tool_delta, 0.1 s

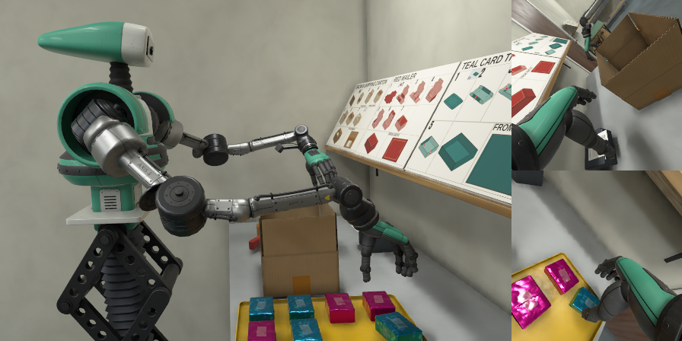R 264 369 902, -1 100 -1, 94 1 35, 75, tips 15 2 124, 21 92 126, 4 92 125, -12 92 121, -28 94 108. L 210 271 1459, 21 97 -14, -15 18 97, 96, tips 15 12 123, 21 -106 124, 4 -107 125, -13 -107 122, -28 -104 102. Base. Camera 503, -1 14 99, 100 6 0

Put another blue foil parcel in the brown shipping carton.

R475498540499500511500t500500500i500500500m500500500r500500500l500500501 L500500500t500499500i500500500m500500500l500499500 B500500500
